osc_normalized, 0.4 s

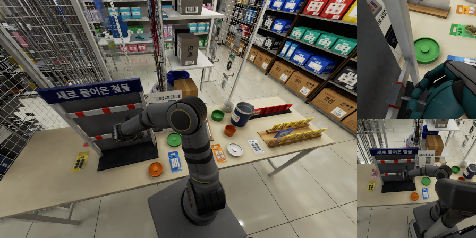R 492 120 189, 71 14 -69, -31 -82 -49, 0, tips 15 29 91, 17 42 92, 5 38 54. Base. Camera 10 122 764, 61 -32 -73, -46 -89 0

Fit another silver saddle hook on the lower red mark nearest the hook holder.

[-0.003, 0.000, -0.030, 0.000, 0.000, 0.000, 1.00, 0.000, 0.000, 0.000, 0.000, 0.000, 0.000, 0.000, 0.000, 0.000, 0.000, 0.000, 0.000]
